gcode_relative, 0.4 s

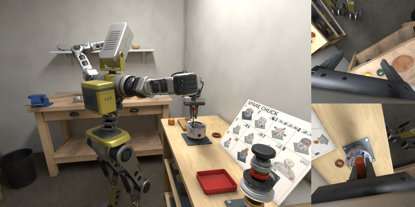R 266 -416 166, 2 1 -100, -61 79 -1, 15. L 330 317 410, 0 0 -100, 0 100 0, 110. Base. Camera -552 -799 509, 74 60 -28, 62 -78 -3

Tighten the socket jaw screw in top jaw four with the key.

T1 G91 G1 X0.5 Y-0.8 Z-0.1 A-0.2 B-0.3 C-50.3 S0.0
